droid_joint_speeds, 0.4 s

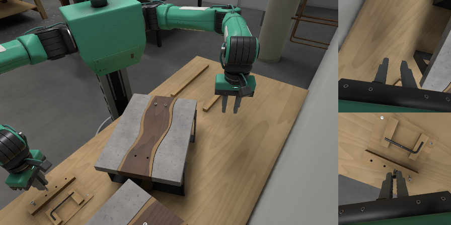R joints 110 69 -121 101 -86 77 -26, 549 -461 846, 0 0 -100, 83 -56 0, 9. L joints 97 24 -86 66 -88 99 0, 730 166 993, 0 1 -100, -66 -75 -1, 26. Torso joints 535. Base. Camera 1068 -246 1471, -63 34 -69, 52 85 -5

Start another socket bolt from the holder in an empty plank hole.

[0.13, -0.22, 0.06, -0.03, 0.16, 0.14, -0.56, 1.00, 0.00, 0.00, 0.00, 0.00, 0.00, 0.00, 0.00, 0.77, 0.000, 0.000, 0.000, 0.000]
